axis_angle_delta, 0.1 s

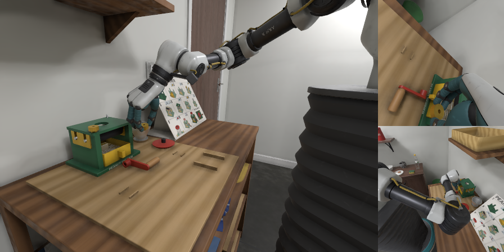R 392 -472 143, -6 -35 -93, 96 24 -15, 18, tips 15 30 124, 24 63 125, 7 63 125, -10 42 56, -22 42 51. Base. Camera 572 45 303, -53 -79 -29, -83 55 2

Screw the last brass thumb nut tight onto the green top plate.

position: 2.0 -4.3 1.4; rotation: -0.06 0.51 0.86 3.5; gripper: 0.3; thumb: 0.2 1.7 -0.5; index: -0.2 -0.8 -0.2; middle: -0.1 -0.8 -0.3; ring: 0.0 0.2 -0.1; little: 0.1 0.0 0.0
base: 0.0 0.0 0.0
